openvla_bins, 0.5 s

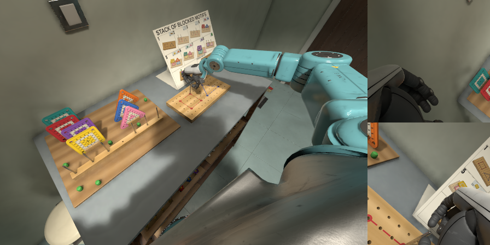R 33 -185 708, -4 51 86, -70 -63 34, 9, tips 17 30 107, 18 65 108, 6 43 74. L -504 -27 201, 0 61 79, 55 66 -51, 23, tips 15 -28 124, 24 -65 125, 6 -65 125. Base. Head -33 52. Camera 525, 0 -61 -79

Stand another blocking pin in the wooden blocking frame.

125 109 98 128 127 127 25 128 128 128 128 128 128 128 128 128 128 128 128 128 128 128 61 128 128 128 128 128 128 128 128 128 128 128 128 128 128
